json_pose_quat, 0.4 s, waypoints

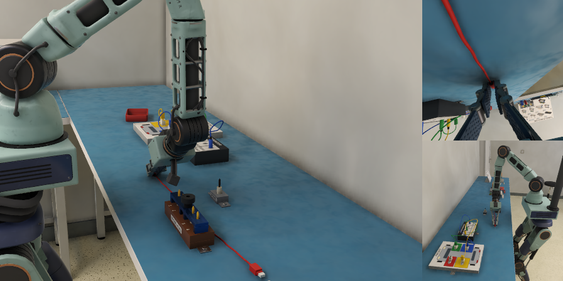R 347 105 22, 1 79 -62, -100 2 0, 10. Base. Camera -88 -997 479, 46 84 -30, 88 -48 2
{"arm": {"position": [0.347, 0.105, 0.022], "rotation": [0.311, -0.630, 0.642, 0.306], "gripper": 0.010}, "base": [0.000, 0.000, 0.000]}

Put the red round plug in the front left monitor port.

{"arm": {"position": [0.350, 0.095, 0.078], "rotation": [0.314, -0.644, 0.637, 0.285], "gripper": 0.000}}
